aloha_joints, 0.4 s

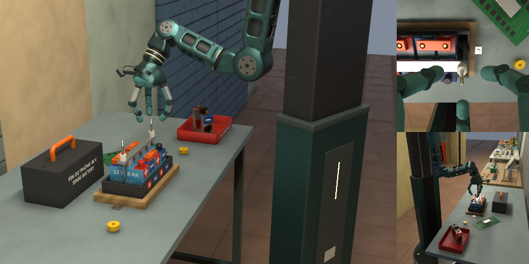R joints -22 -1 111 37 -92 120, 349 182 963, 1 0 -100, 1 -100 0, 54, tips 0 -36 153, 30 18 153, -30 18 153. Torso joints 841. Base. Camera -842 1039 1450, 71 -62 -35, -66 -75 0
[-0.392, -0.009, 1.943, 0.639, -1.609, 2.088, 0.37, 0.000, -0.036, 0.153, 0.030, 0.018, 0.153, -0.030, 0.018, 0.153, 0.841, 0.000, 0.000, 0.000]

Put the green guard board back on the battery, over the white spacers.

[-0.327, 0.088, 1.901, 0.615, -1.616, 2.190, 0.39, 0.000, -0.038, 0.153, 0.032, 0.019, 0.153, -0.032, 0.018, 0.153, 0.841, 0.000, 0.000, 0.000]
